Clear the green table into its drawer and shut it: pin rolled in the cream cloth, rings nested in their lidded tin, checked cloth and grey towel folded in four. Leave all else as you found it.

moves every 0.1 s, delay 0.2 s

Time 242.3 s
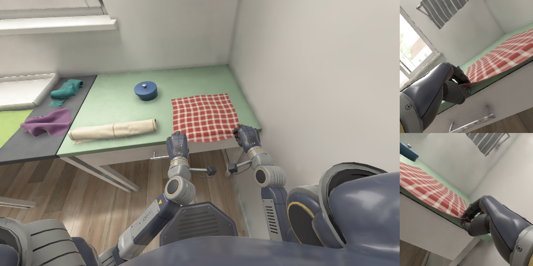C554 R542623336491577564489436576000t516543622i521555625m504554624r488551622l473554609e555619208 L482623327491577563511564424000t516457621i521443624m504443624r487445622l472443609e436631225 E491554

Ri499491497m500498500 Li500507498m500504499r500501500l500501500
Li500508498r500501500
Rm500497499l500499500 Lt501490496r500501500l500501500
Rt502512496i499491497r500499500 Li500509497m501505498r500502500l500501500
R499500499 Lt501489496
Rl500499500 Ll501501500
Ri499490496m500496499r500499500
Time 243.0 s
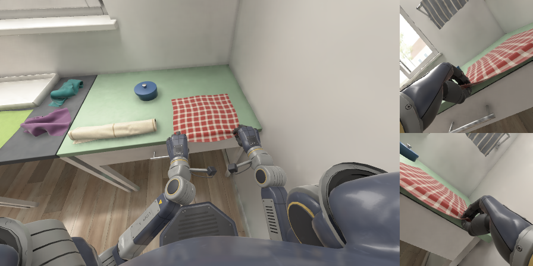C554 R542623336491577564489436576000t515543622i521554625m504554624r488551622l473552610e555619209 L482623327491577563511564424000t516458622i521444625m504444625r487448622l472445609e436631225 E491554

Rt502512495l500499500
Rt502513495r500499500 Ll500501500
Rl500499500
R500497501499500500500 L500497500
R500491503498500500500i499489496r500499500 L500492502498500500500
R500487505497500499500 L499487505497500500500
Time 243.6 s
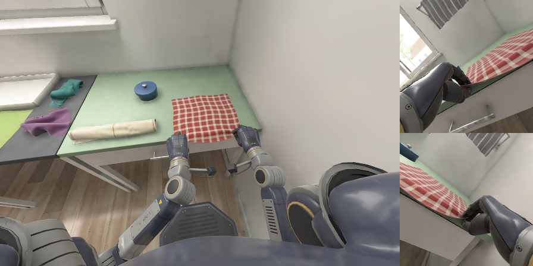C554 R542623336491577563489436576000t515543623i521555625m504553625r488549622l472551610e555619209 L482623327491577563511564424000t517457622i522444625m504444624r487448622l473447609e436631225 E491554

R499486507497500499500 L498485508497500499500t500488496m500504499
R498485510497500500500m501496498 L498485510497500499500
R497484512496500500500 L498484513496501499500i499510497r500501500
R498483514495500499500 L497483515496500500500t500488495m500505498l500501500
